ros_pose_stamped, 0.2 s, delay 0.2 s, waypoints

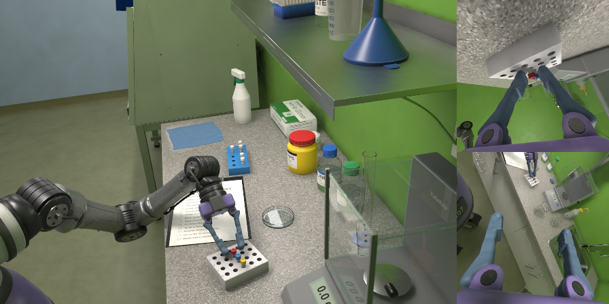R 355 -62 332, 13 83 -54, 92 10 38, 100. L 375 512 55, 65 -36 -67, 58 81 12, 22. Camera 909 -118 747, -56 68 -47, 80 59 -9
right_pose: {position: {x: 0.3551, y: -0.0616, z: 0.3322}, orientation: {x: -0.517, y: -0.710, z: -0.426, w: 0.217}}
right_gripper: {position: 0.1000}
left_pose: {position: {x: 0.3751, y: 0.5119, z: 0.0554}, orientation: {x: 0.301, y: 0.862, z: -0.071, w: 0.402}}
left_gripper: {position: 0.0217}

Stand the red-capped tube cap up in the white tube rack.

left_pose: {position: {x: 0.3750, y: 0.5120, z: 0.0640}, orientation: {x: 0.301, y: 0.862, z: -0.071, w: 0.402}}
